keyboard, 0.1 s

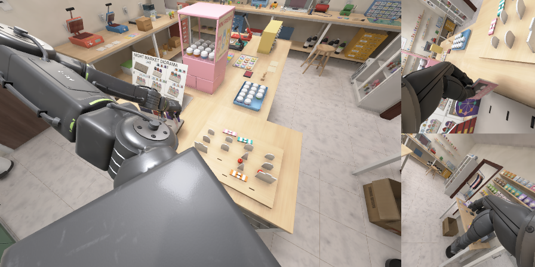R 550 161 -133, 32 92 21, 78 -38 50, 81, tips 13 -10 103, 18 89 104, 3 90 105, -11 90 102, -24 88 86. L -131 501 481, -16 96 22, -82 -1 -57, 0, tips 12 -31 105, 20 -43 106, 6 -45 104, -8 -34 50, -18 -34 46. Base. Head 57 54. Camera 1473, 0 80 59, 100 0 0

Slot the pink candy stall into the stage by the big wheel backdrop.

L> a10 f4 w9 i1 q7 x1
